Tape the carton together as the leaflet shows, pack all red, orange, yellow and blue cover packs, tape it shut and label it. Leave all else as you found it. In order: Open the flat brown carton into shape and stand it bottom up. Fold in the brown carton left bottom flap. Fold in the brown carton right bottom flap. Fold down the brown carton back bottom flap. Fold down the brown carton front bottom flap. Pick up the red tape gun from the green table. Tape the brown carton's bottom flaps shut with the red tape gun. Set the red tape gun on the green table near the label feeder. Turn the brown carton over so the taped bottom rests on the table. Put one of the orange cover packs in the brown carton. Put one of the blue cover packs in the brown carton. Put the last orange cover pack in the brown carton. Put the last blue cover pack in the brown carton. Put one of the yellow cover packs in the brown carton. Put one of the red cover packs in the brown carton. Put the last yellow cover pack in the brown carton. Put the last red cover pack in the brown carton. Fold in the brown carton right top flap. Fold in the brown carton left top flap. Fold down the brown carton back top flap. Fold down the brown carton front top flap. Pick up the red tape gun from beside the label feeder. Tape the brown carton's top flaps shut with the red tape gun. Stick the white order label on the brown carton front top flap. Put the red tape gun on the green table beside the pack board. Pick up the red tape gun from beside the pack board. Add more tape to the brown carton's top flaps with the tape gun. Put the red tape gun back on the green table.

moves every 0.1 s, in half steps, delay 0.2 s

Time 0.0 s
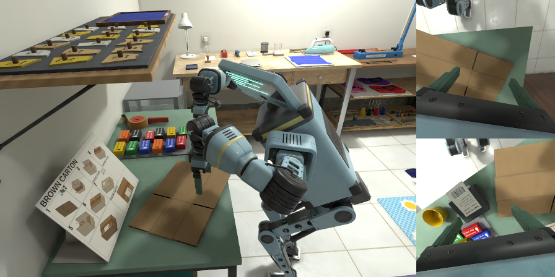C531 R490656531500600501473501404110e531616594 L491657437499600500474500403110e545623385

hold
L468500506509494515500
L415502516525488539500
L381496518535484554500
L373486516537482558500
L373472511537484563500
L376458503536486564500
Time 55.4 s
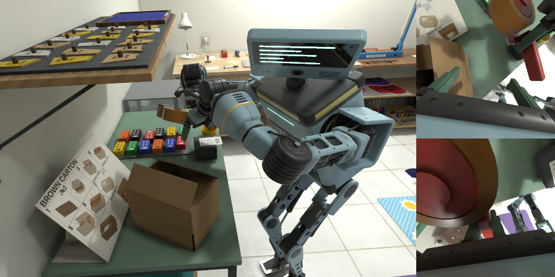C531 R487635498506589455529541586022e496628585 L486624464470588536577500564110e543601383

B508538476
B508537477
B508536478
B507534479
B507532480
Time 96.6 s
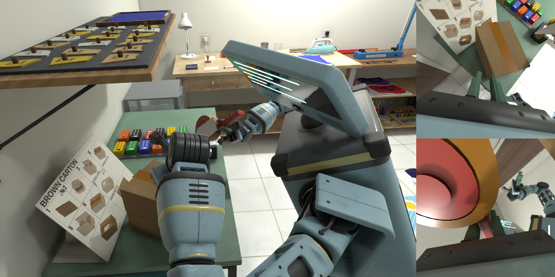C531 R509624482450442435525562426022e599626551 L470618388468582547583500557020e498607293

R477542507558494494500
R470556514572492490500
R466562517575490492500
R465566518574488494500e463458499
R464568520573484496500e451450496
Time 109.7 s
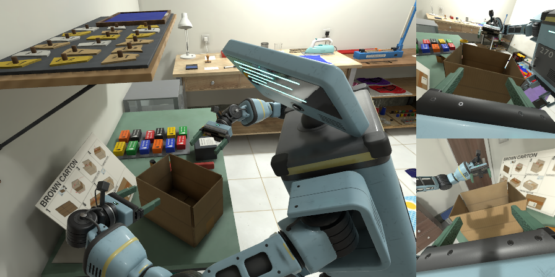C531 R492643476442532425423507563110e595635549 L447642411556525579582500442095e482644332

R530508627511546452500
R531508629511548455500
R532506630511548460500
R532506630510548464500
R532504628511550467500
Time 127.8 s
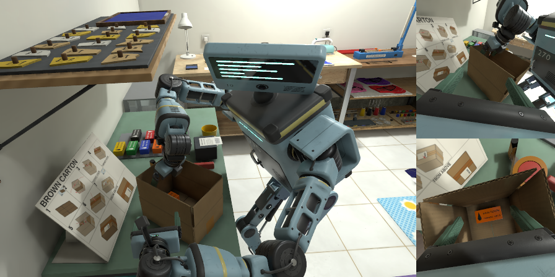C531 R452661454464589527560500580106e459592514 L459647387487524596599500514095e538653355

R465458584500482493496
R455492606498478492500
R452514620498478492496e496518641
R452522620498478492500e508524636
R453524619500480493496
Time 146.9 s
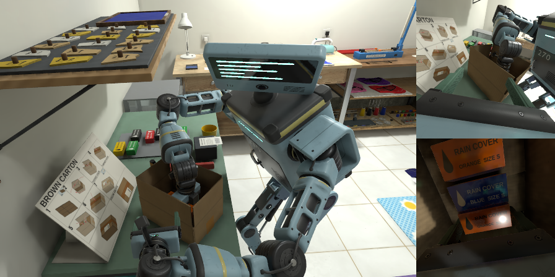C531 R474698438496600503560500580093e456616506 L459647387487524596599500514095e538653355

hold
hold
R500468500
R500414500
R500374500
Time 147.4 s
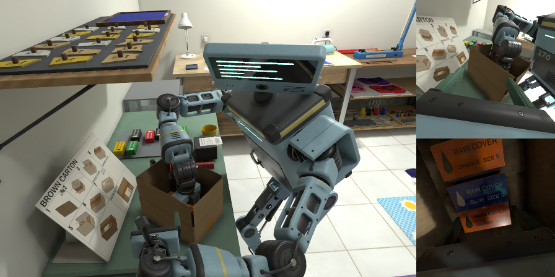C531 R474696438496600503561500580106e456615506 L459647387487524596599500514095e538653355

R502362501e509422520
R502364501e514424516
R500364500e517430515
R497380517500498500504e511444528
R489412548501496498500e501458555
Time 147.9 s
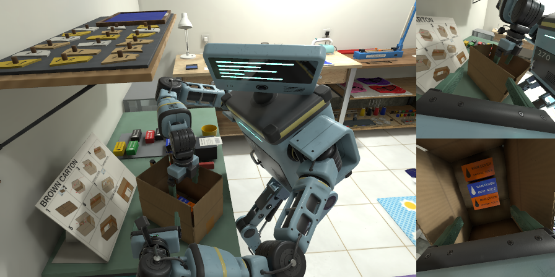C531 R474660438496600503561500580106e459595511 L459647387487524596599500514095e538653355

R479452583501494498500
R470484613499492497500
R465502629499490497500
R466510632501490498500
R468514633501490498500
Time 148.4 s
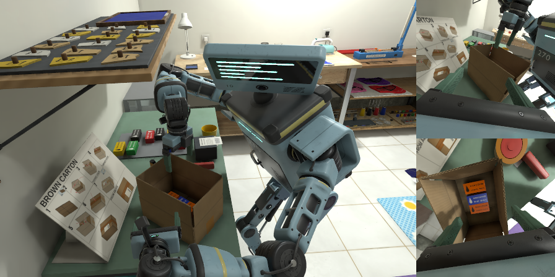C531 R468648461497600502555500583110e457591536 L459647387487524596599500514095e538653355

R468518633501490498500e519532636
R466522632501490498500e531536632
R465524633502490497500e542542629
R469526631502488497500e554542622
R470528629501488498500
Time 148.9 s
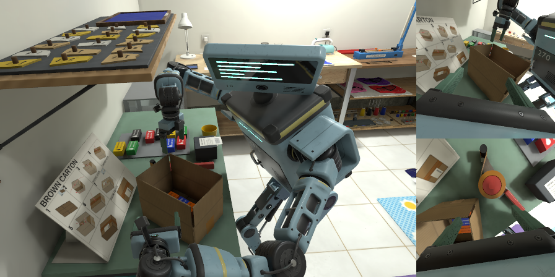C531 R459653497499600502547499588110e463601573 L459647387487524596599500514095e538653355

R468530628501488498500
R467536630501488498500
R468538628499486497500
R471542628499482497500
R470550625499478497500
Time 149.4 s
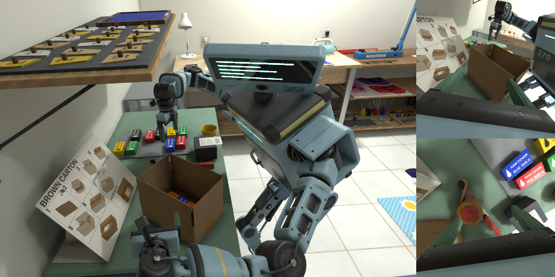C531 R450661531501600501536498593110e482615600 L459647387487524596599500514095e538653355

R474560618500474496500
R481568599499462494500
R493570569495446492500
R502556539497452493500
R503526514499474497500
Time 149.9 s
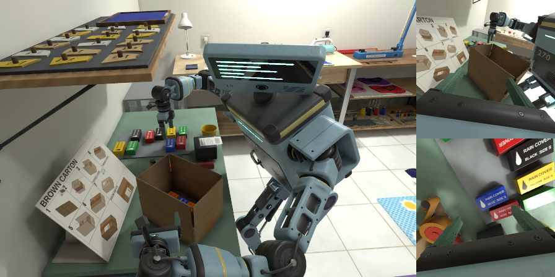C531 R445678559507600500505500600110e499623611 L459647387487524596599500514095e538653355

R501506503
R498500499500500500500
hold
R500520500500498500500
R500558504500494500500
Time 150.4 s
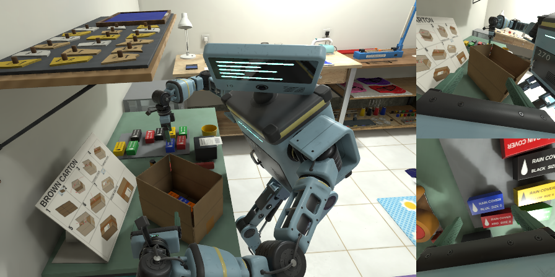C531 R445681561509600500494500600110e499623611 L459647387487524596599500514095e538653355

R500580504
R499576502500498500500
R500552500
R500524500
hold
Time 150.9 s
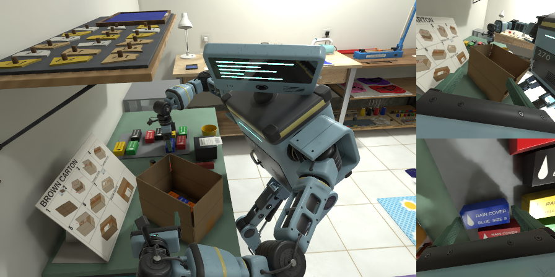C531 R445698562509600501491500600110e497624610 L459647387487524596599500514095e538653355

hold
R500498500500500500496
hold
hold
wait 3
R500500500500500500496
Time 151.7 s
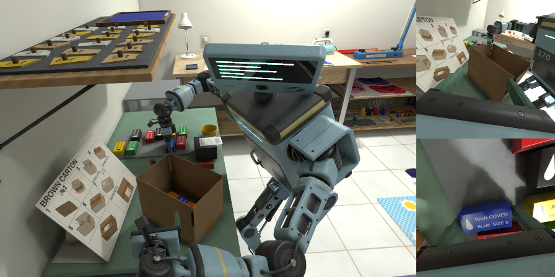C531 R445698562509600500491500600106e497624610 L459647387487524596599500514095e538653355

hold
R500500500500500500496
hold
R500500500500500500496
hold
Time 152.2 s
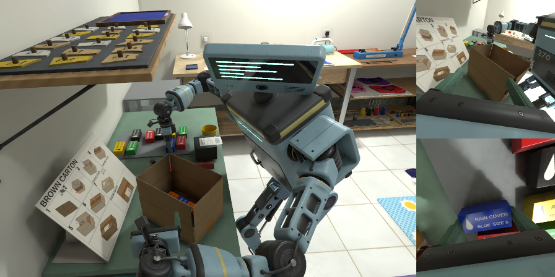C531 R445698562509600500491500600098e497624610 L459647387487524596599500514095e538653355

R500500500500500500496
hold
R500500500500500500496
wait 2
R501454498
R504410490500502500500
R511394462500508500500
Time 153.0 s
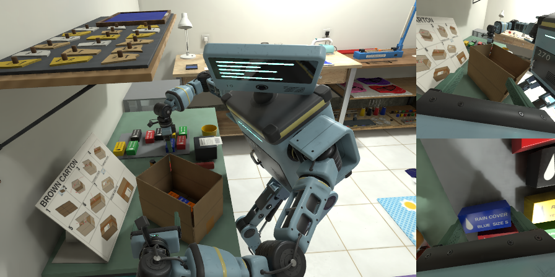C531 R445697562509600501491500600094e498624610 L459647387487524596599500514095e538653355

R520400433500512500500
R524404411500516500500
R529414403501518498500
R532420395499518497500
R531426392498516499500e432464451 Le500500500
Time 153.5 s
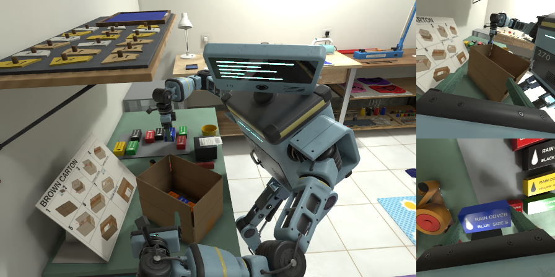C531 R450670546508600500501500600094e491620606 L459647387487524596599500514095e538653355

R532434391500516500500e427458439
R534438387500518500500e428454430
R535444383498518499500e430450419
R534448380498518499500
R535454378498518499500
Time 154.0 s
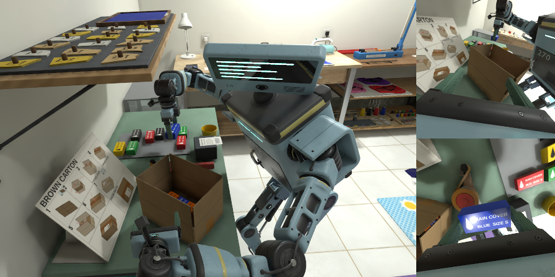C531 R459652517508600499517500599094e472609589 L459647387487524596599500514095e538653355

R536460377499518497500
R536466377498518499500e458450385
R537472375498518499500e469452380
R537480375500518500500e478458376
R538486373498518499500e488464375
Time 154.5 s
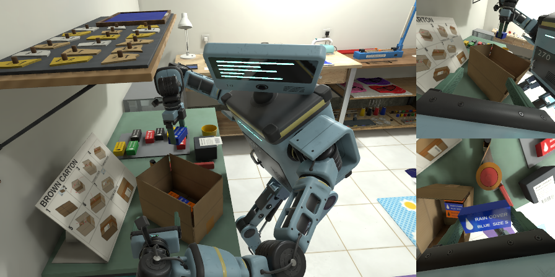C531 R468641484508600498533500594094e458596558 L459647387487524596599500514095e538653355

R538494370497520501500
R538504370497520501500
R536518374498520499500
R532534379498522499500
R528558397500520500500
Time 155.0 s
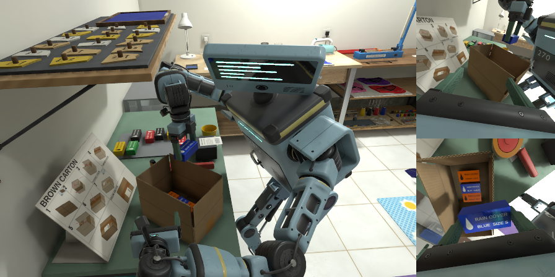C531 R479639450507600496549500587094e458589524 L459647387487524596599500514095e538653355

R519580423500514500500
R507608458497508501500
R498626487497504501500
R496638502
R496634502e490562486 Le502500501
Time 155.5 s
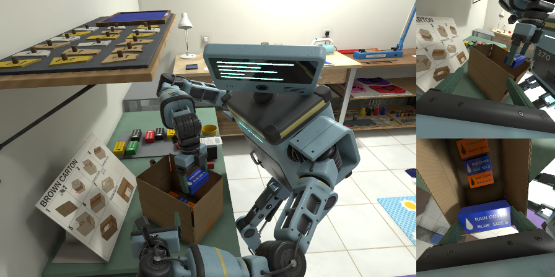C531 R485660429507600495560500580094e459599506 L459647387487524596599500514095e538653355

R499628502
R500616500
R499586502
R497554501
R500524500
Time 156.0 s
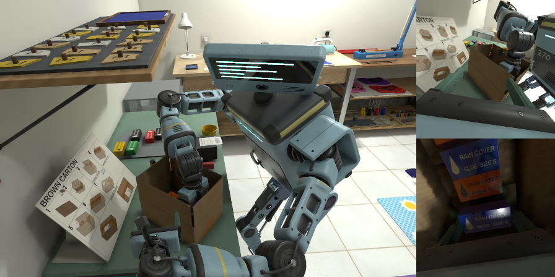C531 R485693430507600495560500580094e458615502 L459647387487524596599500514095e538653355

R500506500
hold
hold
hold
R500500500500500500512
hold
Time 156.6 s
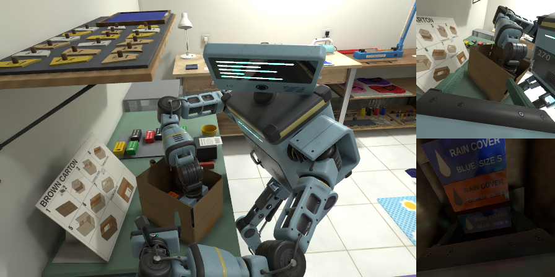C531 R485698430507600494560500580094e458617502 L459647387487524596599500514095e538653355

hold
hold
R500490500
R500442500
R500390500
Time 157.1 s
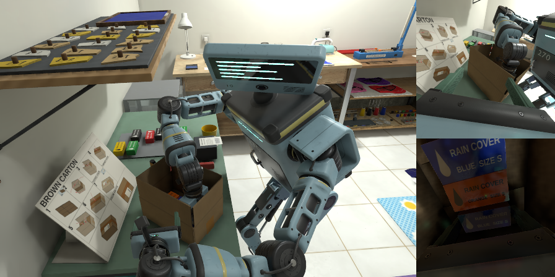C531 R485697430507600494560500580106e458617502 L459647387487524596599500514095e538653355

R502366501
R502360501
R502362501e514424516
R497368505500500500504
R478386524501494503500
